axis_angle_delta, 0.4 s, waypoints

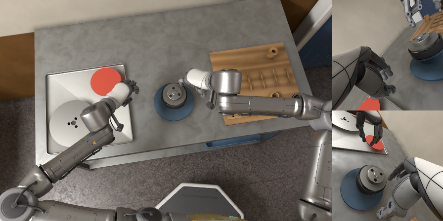R 592 119 158, 1 1 -100, 52 85 1, 53, tips 11 3 134, 16 97 135, 6 47 80, -11 43 71. L 571 359 114, 30 -16 -94, -84 43 -34, 22, tips 15 -32 134, 25 -70 136, 6 -69 136, -11 -70 131. Base. Camera 198 177 1138, 29 4 -95, 7 -100 -2

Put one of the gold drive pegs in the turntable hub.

right position: 0.1 -5.4 -1.0; rotation: -0.55 0.82 0.14 0.3; gripper: 3.0; thumb: 0.3 1.6 0.0; index: 0.0 -1.8 0.0; middle: 0.0 0.0 0.1; ring: 0.0 0.0 -0.1
left position: 0.0 0.0 0.0; thumb: 0.0 0.0 0.0; index: 0.0 0.1 0.0; middle: 0.0 0.0 0.0; ring: 0.0 0.0 0.0
base: 0.0 0.0 0.0
